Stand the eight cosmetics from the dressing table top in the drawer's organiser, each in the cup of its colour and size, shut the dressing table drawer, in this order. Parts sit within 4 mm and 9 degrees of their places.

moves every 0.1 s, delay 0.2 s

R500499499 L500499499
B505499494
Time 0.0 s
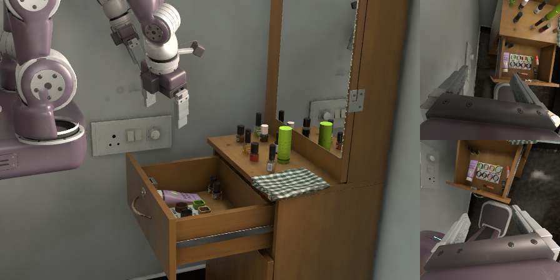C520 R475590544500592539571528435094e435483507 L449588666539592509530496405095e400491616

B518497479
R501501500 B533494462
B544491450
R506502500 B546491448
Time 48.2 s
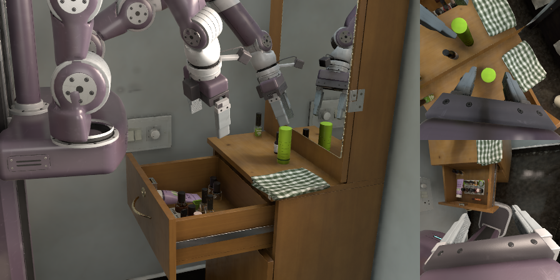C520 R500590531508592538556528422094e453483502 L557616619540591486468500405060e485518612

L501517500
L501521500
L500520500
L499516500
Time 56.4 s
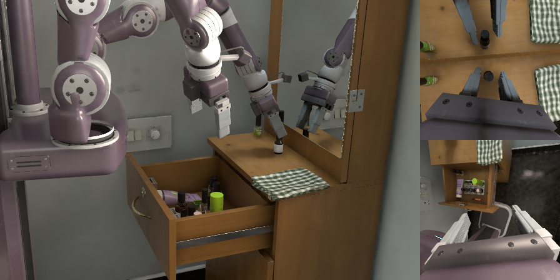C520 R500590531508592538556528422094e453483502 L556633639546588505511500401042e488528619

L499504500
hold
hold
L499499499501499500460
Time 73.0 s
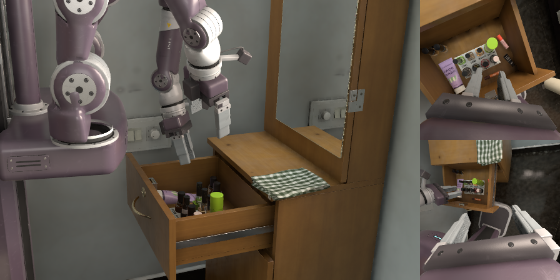C520 R500590531508592538556528422094e454483502 L485640596524596485476491403021e473516605

L455505470495503518500
L456505471494503518500
L460506474494503517500
L467510479495502515500
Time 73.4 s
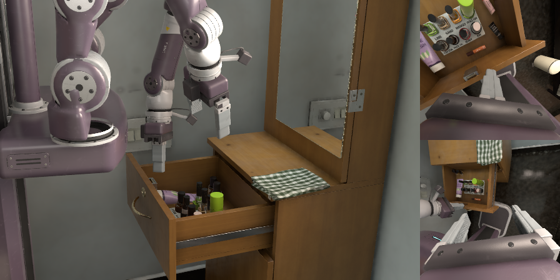C520 R500591531508592538556528422094e454482503 L466643583497598478476478405000e480518596

L476515484497501511500
L485524490498501505500
L492531495
L499528500
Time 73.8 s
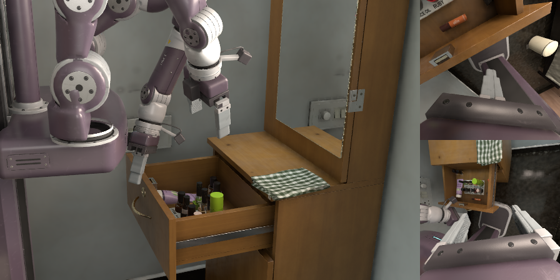C520 R500590530508592538556528422094e454482503 L452647573476593473479468408000e488528587

L506520503
L512510505
L516503506
L518500507501500498500
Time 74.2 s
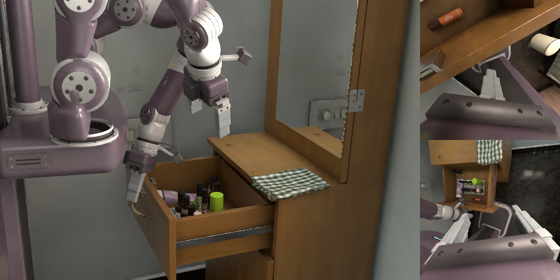C520 R500590530508592538556528422094e454482503 L452659572475592472479466408000e492542587

L520500508501500495500
L529501511502500490500
L537501514503500485500
L541500515504499483500
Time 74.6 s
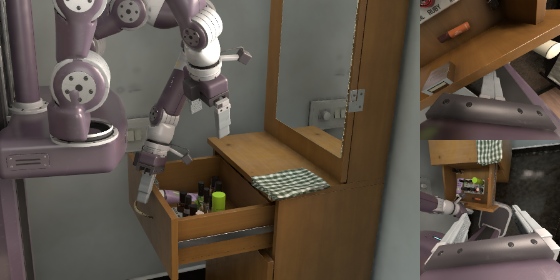C520 R500590530508592538556528422094e454482503 L459660575477593472478468408000e493541591

L542499515504499483500e492492508
L541498515504500483500
L542498515504500482500
L541497515504500483500
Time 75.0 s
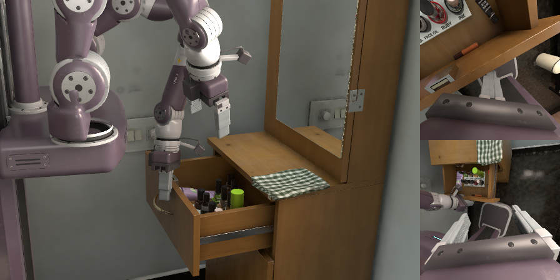C520 R500590530508592538556528422094e454482503 L475661581499597477472478407000e489537595

L541497515504500483500
L540497514504500482500
L541496515504500483500
L543496515503500488500
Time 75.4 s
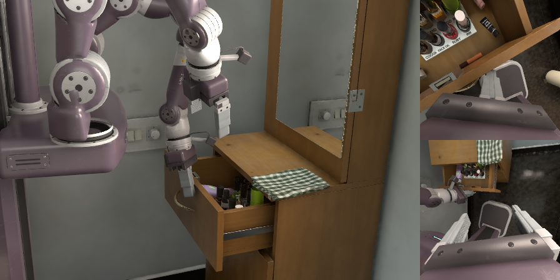C520 R500590530508592538556528422094e454482503 L491661587524596482468491406000e486538598

L543496516
L542496515
L539496515500499497500
L533496512
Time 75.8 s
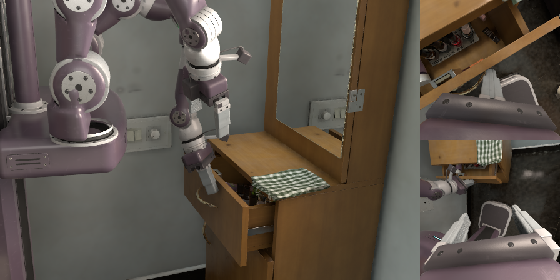C520 R500590531508592538556528422094e454482503 L508661594537592486467499406000e487539602

L524496509
L518496507
L515496505
L514496505
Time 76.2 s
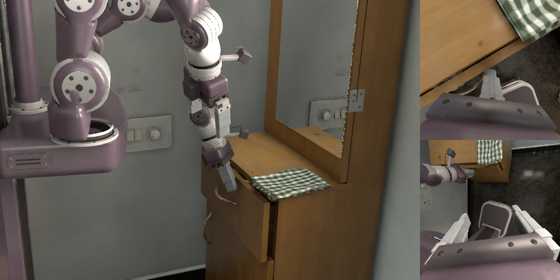C520 R500590531508592538556528422094e454482503 L520661599538591485467499406000e489540605

L512496505
L508496503501500498500
L505496501
L497495498
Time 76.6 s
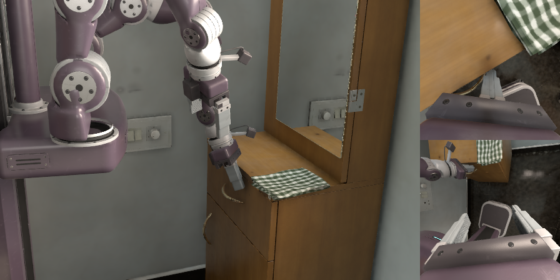C520 R500590531508592538556528422094e454482503 L524661600538591485467499406000e490540606

L487493494500500498540
L475489490500500499540
L473481489500500499540
L475469490500500500540
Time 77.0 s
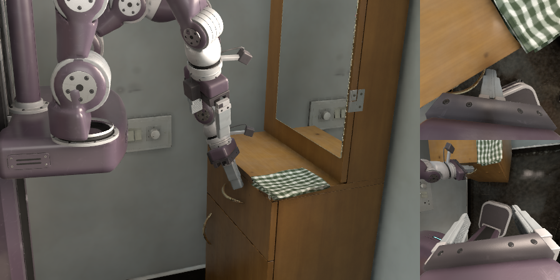C520 R500590531507592538556528422094e454482503 L522660599539591486467499406013e489539605

Re499500500 L479459492500500500540e485460493
L482458493500500500515
L485465494
L489473495
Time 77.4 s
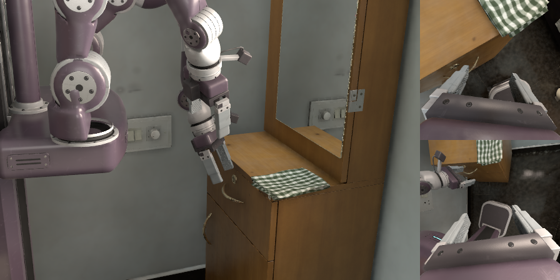C520 R500590531507592538556528422094e454482503 L512646595540590486467500406093e482526602

L493482497
L496491498
L498497499
hold
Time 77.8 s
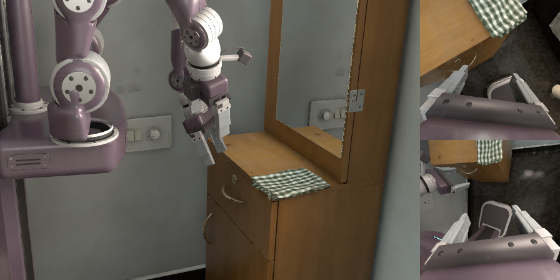C520 R500590531508592538556528422094e454482503 L507634593540590486467500405095e475514600

hold
hold
hold
hold
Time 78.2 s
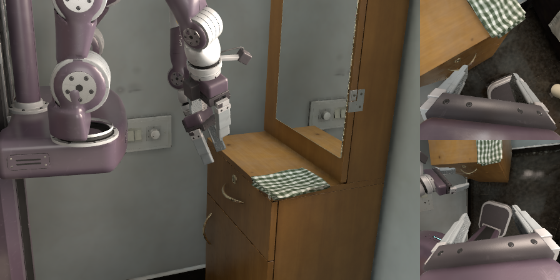C520 R500590531508592538556528422094e454482503 L506634593540591486467500406095e475513600

hold
hold
hold
hold
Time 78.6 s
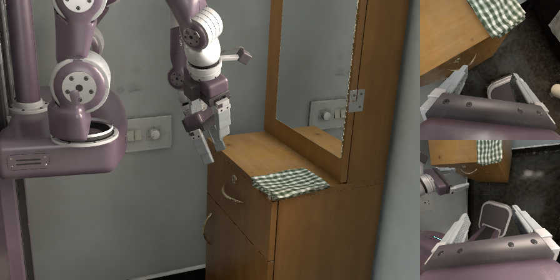C520 R500590531508592538556528422094e454482503 L506634593540591486467500406095e475513600

hold
hold
hold
hold
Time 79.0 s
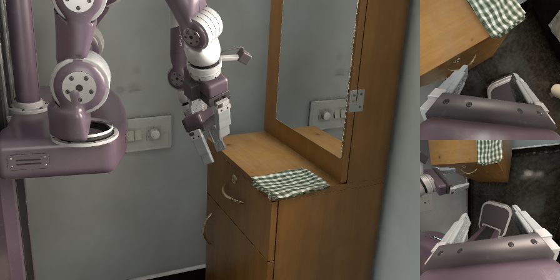C520 R500590531508592538556528422094e454482503 L506634593540591486467500406095e475513600

done
